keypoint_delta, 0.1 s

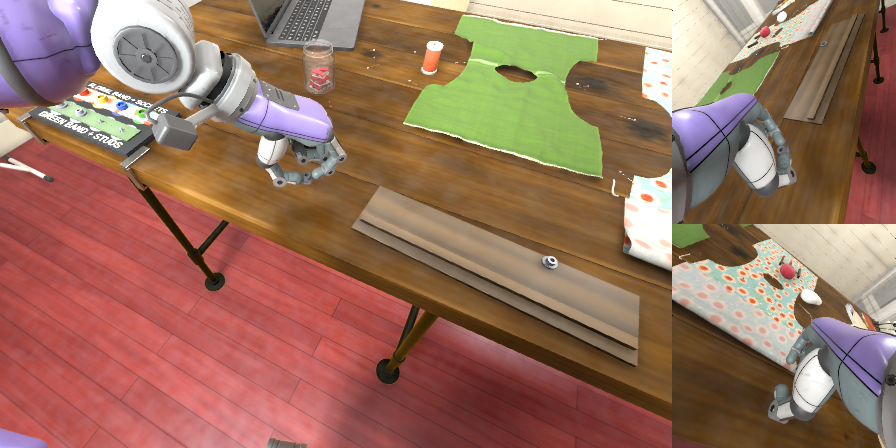R 576 275 1, 0 100 0, 54 0 84, 19, tips 17 23 106, 17 71 108, 6 43 74, -10 40 66. L -38 304 285, 4 100 1, -95 4 -30, 4, tips 18 -33 106, 18 -60 108, 7 -43 67, -10 -41 59. Base. Head 11 55. Camera 355, 0 82 57, 100 0 0

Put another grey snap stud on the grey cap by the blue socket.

R500500500502500504497500496t500500501i499500500m500500500r500500499 L452500521505500501494500504t500498499i501502498m500500500r500500500 B500500500
